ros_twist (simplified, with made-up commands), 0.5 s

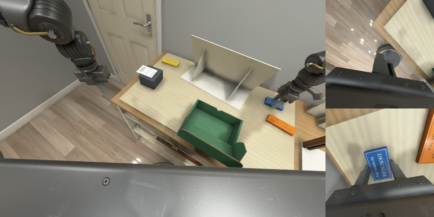R 533 -640 26, 0 0 -100, -86 52 0, 55. L 467 289 173, 0 0 -100, 0 -100 0, 0. Base. Head 2 57. Camera 120 2 577, 54 2 -84, 4 -100 0

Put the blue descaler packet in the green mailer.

right_twist: {linear: {x: -0.001, y: 0.001, z: 0.054}, angular: {x: 0.00, y: -0.01, z: 0.00}}
right_gripper: {position: 0.052}
left_twist: {linear: {x: 0.000, y: 0.000, z: 0.000}, angular: {x: 0.00, y: 0.00, z: 0.00}}
left_gripper: {position: 0.000}
cmd_vel: {linear: {x: 0.000, y: 0.000}, angular: {z: 0.000}}
head: {pan: 0.00, tilt: 0.00}
